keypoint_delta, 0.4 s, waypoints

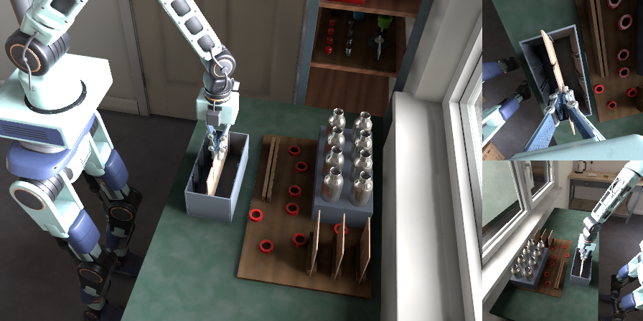R -49 952 878, -2 100 -9, 98 0 -20, 2. Base. Camera 1101, 1 75 66, 100 -1 0

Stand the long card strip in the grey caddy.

R500526500504500498496500500 B500500500
